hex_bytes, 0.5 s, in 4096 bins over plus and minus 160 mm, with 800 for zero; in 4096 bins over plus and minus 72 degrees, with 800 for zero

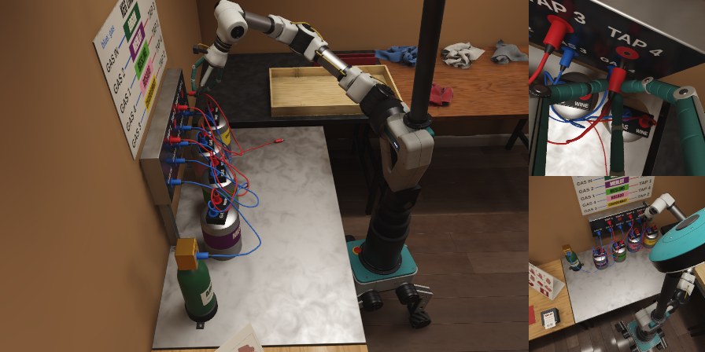R -265 799 1250, -52 85 -1, 9 7 99, 12, tips 0 -17 199, 10 6 199, -7 4 197. Base. Camera 1181, -2 70 71, 100 2 0

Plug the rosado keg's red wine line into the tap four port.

89A7F086380780780AFFF8008107FD800800800800800800800800800
